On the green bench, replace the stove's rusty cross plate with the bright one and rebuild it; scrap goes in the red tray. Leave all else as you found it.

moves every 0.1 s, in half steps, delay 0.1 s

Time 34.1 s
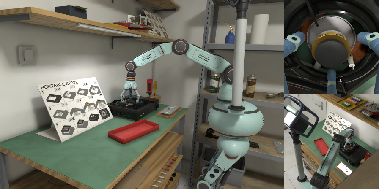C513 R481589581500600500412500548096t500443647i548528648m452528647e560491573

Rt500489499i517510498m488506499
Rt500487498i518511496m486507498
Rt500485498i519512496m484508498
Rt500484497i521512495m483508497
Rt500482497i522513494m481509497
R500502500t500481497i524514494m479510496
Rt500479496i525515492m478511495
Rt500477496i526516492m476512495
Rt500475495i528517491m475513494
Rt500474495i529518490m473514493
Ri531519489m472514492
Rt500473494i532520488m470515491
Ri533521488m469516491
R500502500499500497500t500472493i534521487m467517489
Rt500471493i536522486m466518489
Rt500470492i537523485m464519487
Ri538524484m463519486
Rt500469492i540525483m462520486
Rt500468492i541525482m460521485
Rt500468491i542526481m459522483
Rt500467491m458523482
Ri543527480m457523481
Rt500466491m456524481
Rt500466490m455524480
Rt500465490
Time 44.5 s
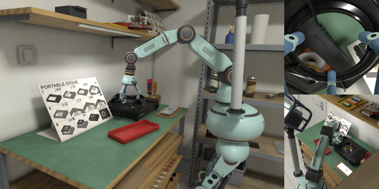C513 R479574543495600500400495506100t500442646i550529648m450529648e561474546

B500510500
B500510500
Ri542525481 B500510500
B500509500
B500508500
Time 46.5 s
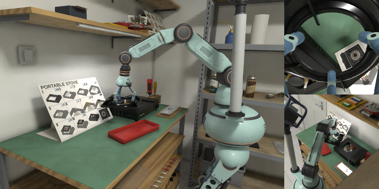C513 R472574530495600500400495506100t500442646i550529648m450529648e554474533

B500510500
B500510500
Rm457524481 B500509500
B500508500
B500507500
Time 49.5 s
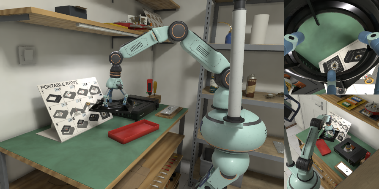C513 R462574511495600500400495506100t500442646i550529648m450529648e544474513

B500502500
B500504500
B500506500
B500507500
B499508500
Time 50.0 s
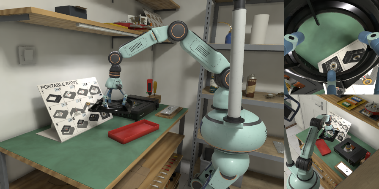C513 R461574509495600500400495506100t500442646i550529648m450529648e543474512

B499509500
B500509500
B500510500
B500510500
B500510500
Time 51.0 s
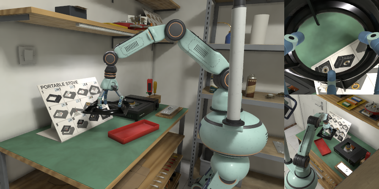C513 R456574500495600500400495506100t500442646i550529648m450529648e538474503

B500505500
B500504500
hold
hold
B500501500
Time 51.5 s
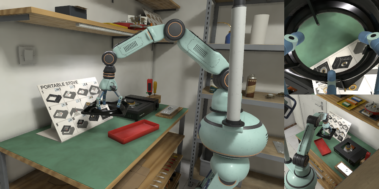C513 R455574498495600500400495506100t500442646i550529648m450529648e537474501

B500503500
B500505500
B500507500
B500508500
B500509500
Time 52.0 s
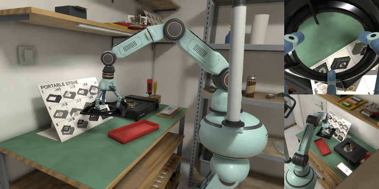C513 R454574496495600500400495506100t500442646i550529648m450529648e536474499

B500509500
B500510500
B500510500
B500510500
B500510500
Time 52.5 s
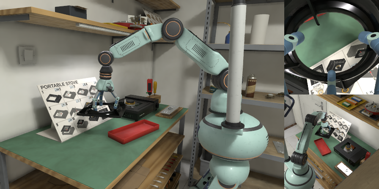C513 R452574491495600500400495506100t500442646i550529648m450529648e534474495

B500509500
B500508500
B500507500
B500506500
B500505500
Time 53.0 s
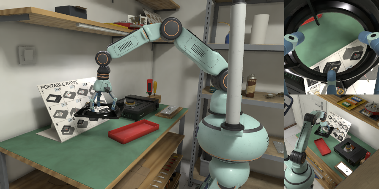C513 R449574487495600500400495506100t500442646i550529648m450529648e532474491

B500503500
hold
B500501500
B500502500
B500504500
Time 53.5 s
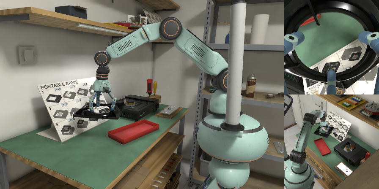C513 R449574487495600500400495506100t500442646i550529648m450529648e531474489

B500505500
B500506500
B500508500
B500509500
B500509500
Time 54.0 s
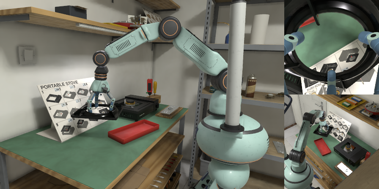C513 R447574484495600500400495506100t500442646i550529648m450529648e530474487

B500510500
B500510500
B500510500
B500510500
Rt500467492 B500510500
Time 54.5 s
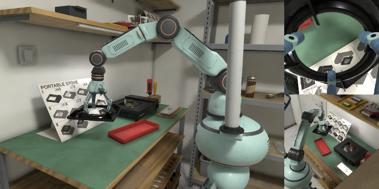C513 R445574479495600500400495506100t500442646i550529648m450529648e527474482

B500509500
B500507500
Rm457524481 B500506500
B500505500
B500504500
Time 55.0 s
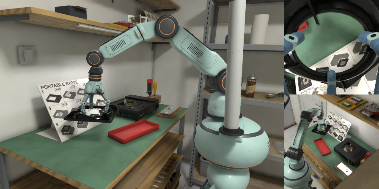C513 R443574475495600500400495506100t500442646i550529648m450529648e525474478

hold
hold
B500501500
B500503500
B500505500
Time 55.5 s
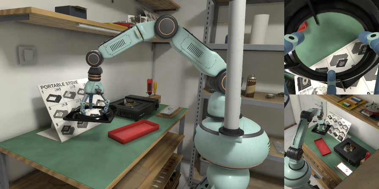C513 R442574474495600500400495506100t500442646i550529648m450529648e524474477

B499506500
B499507500
B500508500
B500509500
B500509500
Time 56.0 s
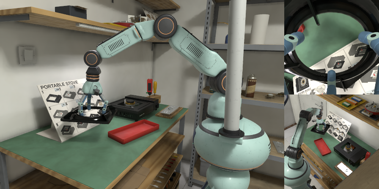C513 R441574471495600500400495506100t500442646i550529648m450529648e523474474

B500510500
B500510500
B500510500
B500510500
B500509500
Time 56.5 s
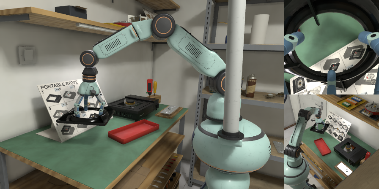C513 R438574466495600500400495506100t500442646i550529648m450529648e520474469

B500508500
B500507500
B500506500
Rt500466492 B500505500
hold
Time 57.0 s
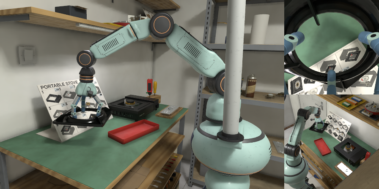C513 R436574462495600500400495506100t500442646i550529648m450529648e518474465

Rt500466491 B500501500
B500501500
B500503500
B500506500
B500509500
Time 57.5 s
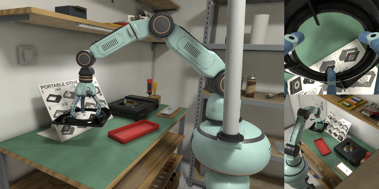C513 R436574461495600500400495506100t500442646i550529648m450529648e518474464

B500511500
B500513500
B500514500
Rm458525481 B500515500
B500516500
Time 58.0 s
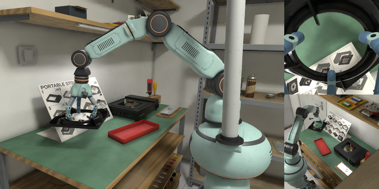C513 R432574455495600500400495506100t500442646i550529648m450529648e515474459

Rt500465491 B500516500
B500516500
B500515500
B500514500
B500513500
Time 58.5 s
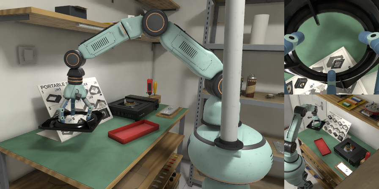C513 R428574448495600500400495506100t500442646i550529648m450529648e511474451

B500511500
B500508500
B500505500
B500503500
hold
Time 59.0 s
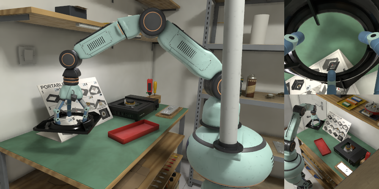C513 R426574444495600500400495506100t500442646i550529648m450529648e508474447

hold
hold
R500500500
R500500500
hold
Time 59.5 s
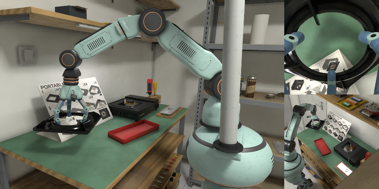C513 R426574444495600500400495506100t500442646i550529648m450529648e508474446

hold
R475498482
R449502464
R441528457
R444558460
R456582469
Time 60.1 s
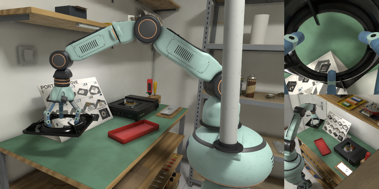C513 R417577438495600500400495506100t500442646i550529648m450529648e502483443

R468590477
R477580483
R483556489
R491532495
hold
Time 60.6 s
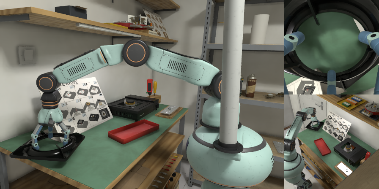C513 R409597432495600500400495506100t500442646i550529648m450529648e493504439

hold
R500498500500500500500
hold
hold
hold
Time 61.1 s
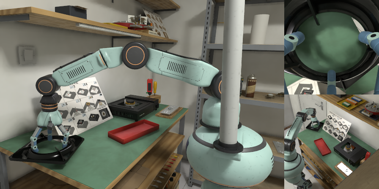C513 R408599431495600500400495506100t500442646i550529648m450529648e493505439

R502498501
hold
hold
hold
hold
hold
Ri542526481
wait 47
R519514490500498500500
R533530480500494500500
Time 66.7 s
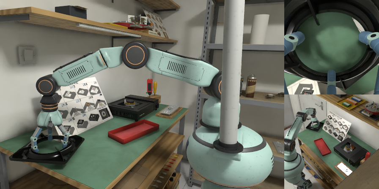C513 R409599431495600500400495506100t500442646i550529648m450529648e493505439

R527534484
R511532493
R503522499
hold
R500500500
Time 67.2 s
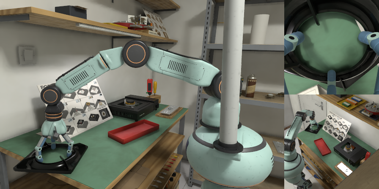C513 R413607428495600500400495503100t500442646i550529648m450529647e493504438

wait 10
Rt500475495i529518490m471517490
Rt500496500i506504498m494503498
Rt500501501i500500499m500500499
Rt500502500i498499499m503499499
Rt500504501i497498500m503498500
Rt500510500i487493500m513493500
Rt500523498i471483495m529483495
Rt500498500i499500500m501500500
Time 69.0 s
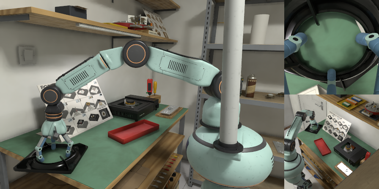C513 R414607428495600500400495503084t500449647i543525647m457525647e493504438

Rt500493500i509505500m491505500
Rm484509502
hold
hold
hold
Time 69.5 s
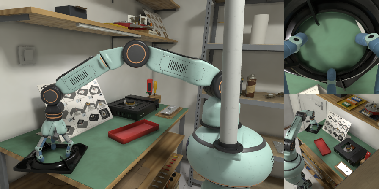C513 R414607428495600500400495503090t500446646i546527646m454527647e493504438

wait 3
R500498500
R500478500
R500452500
R510442519500498500500
R521446546
R532460574501496498500
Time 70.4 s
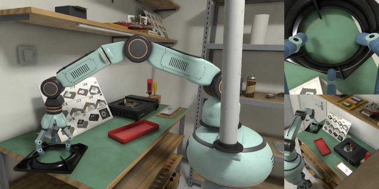C513 R414599430495600500400495503091t500446646i546527646m454527647e495497439

R543474597501494498500
R548482605501494498500
R549482608501494498500
R549482608501494498500
R549484608501494496500
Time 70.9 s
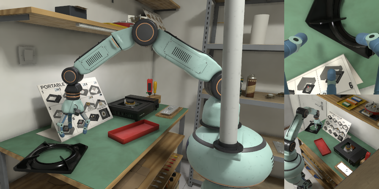C513 R426591455495600500400495498091t500446646i546527646m454527647e503482452

R549484610501492496500
R548484607501492498500
R546482605501494498500
R546482605501496498500
R548484605501494498500
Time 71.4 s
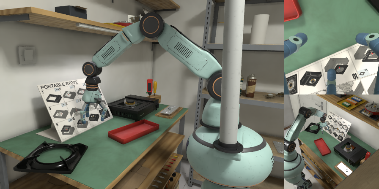C513 R439586484496600500400496491091t500446646i546527646m454527647e511474466

R548482607501494496500
R548482607501494496500
R549484608501494498500
R546484605501494498500
R548482607501494498500
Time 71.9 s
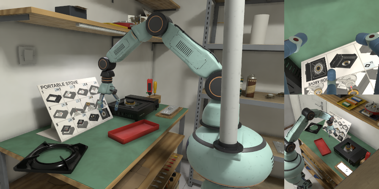C513 R453582514498600500401498486091t500446646i546527646m454527647e519471479

R549484608501494498500
R548488605501494498500
R546494607503494499500
R549498610503494499500
R549500608501494498500
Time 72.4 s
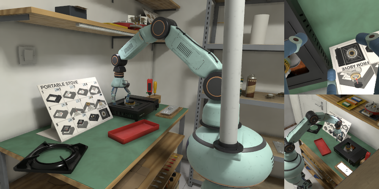C513 R467578546498600500402498479091t500446646i546527646m454527647e526475496

R549500608501494498500
R546502607501494498500
R546502605501494498500
R541504590
R532506569503496499500
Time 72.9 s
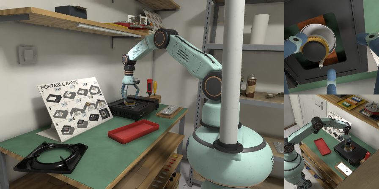C513 R480578572500600499404500474091t500446646i546527646m454527647e530485508

R518504543
R507502515
hold
hold
hold
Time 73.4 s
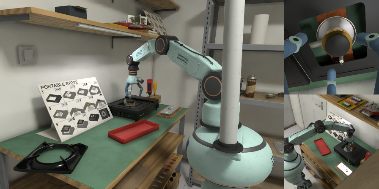C513 R484579582500600500404500472091t500446646i546527646m454527647e532491514

R497522501500498500500
R496546500500496500500
R496556500500496500500
R497554501
R500546500
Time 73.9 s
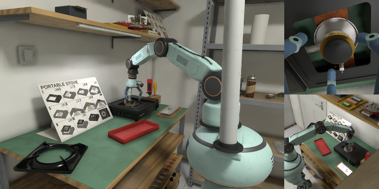C513 R484587583500600500405500470091t500446646i546527646m454527647e531495515

R500536500
R500520500
hold
hold
Rt500488500i510506500m490506500
Rt500491502i510506501
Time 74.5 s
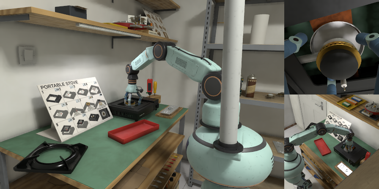C513 R484595583500600500405500470091t500446646i546527646m454527647e530499516

Rt500487500i514508499m485509498
Rt500488499i513507498m487508498
Rt500487498i512507498m488507498
Rt500490499i509505499m491505499
Rt500492499i509505498m489506497
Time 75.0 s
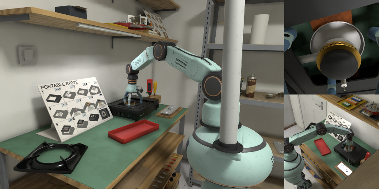C513 R484595583500600500405500470130t500427646i563536646m437537646e530499516

Rt500491498i512507496m486508495
R498502499t500489496i516510493m482510491
Rt500486494i519512490m480512489
Rt500483493i520513490m480512490
Rt500481492
R500500500
R500490500
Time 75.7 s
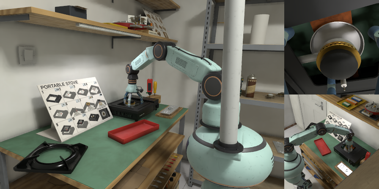C513 R484595582500600500405500470132t500425646i564537647m435537647e530499516

R500476500
R500456500
R500442500
R500438500
R500442500
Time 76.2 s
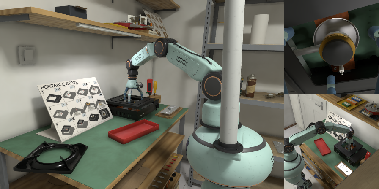C513 R484585582500600500405500470132t500425646i564536647m435536647e531495515

R500464500
hold
hold
hold
hold
R511466483500504500500
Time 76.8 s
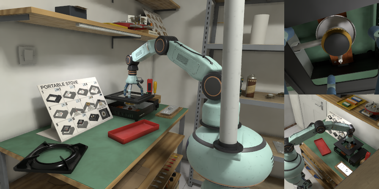C513 R484579583500600500405500470132t500425646i564536647m435536647e532492514

R524438464499508502500
R543438437499514502500
R557458415500520500500
R564482402498522499500
R564504398498522499500
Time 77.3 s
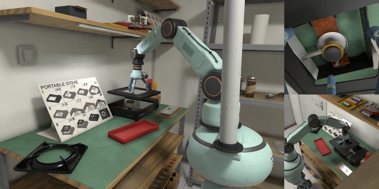C513 R494568567500600501402500482133t500425646i564537647m435536647e538472503

R553514392498522499500
R536516385498522499500
R509516384498522499500
R488516378498524499500
R476516380498524499500
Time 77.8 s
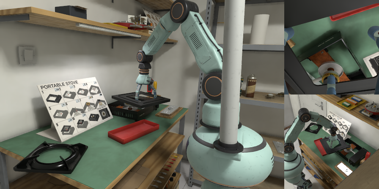C513 R503572537500600501400500504133t500425646i564536647m435536647e546455486

R476516382498522499500
R476516382498522499500
R474516380497522501500
R476518380497522501500
R476518380497522501500
